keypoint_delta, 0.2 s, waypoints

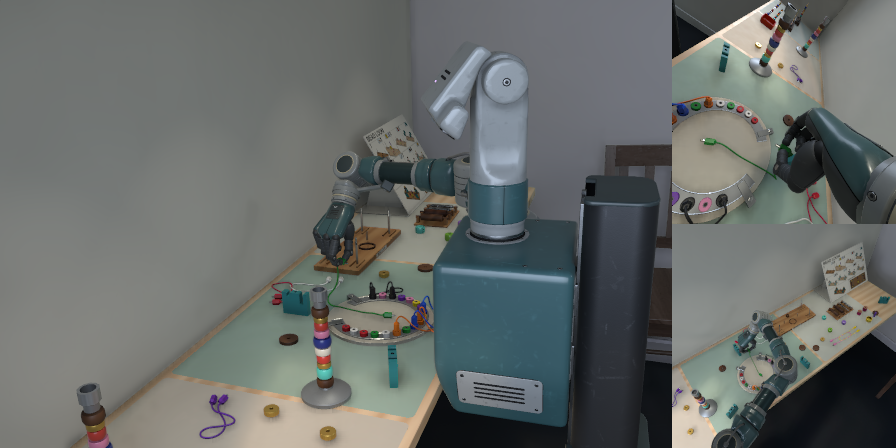R -22 575 1428, 2 100 -2, -52 0 -85, 0, tips 19 35 106, 19 56 108, 7 45 63, -10 43 56, -22 42 51. Base. Camera 699, -2 32 95, 100 6 0

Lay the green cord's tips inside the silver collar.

R512537483506500488510499496t502521487i506479481m500500500r500499500l500500500 B500500500
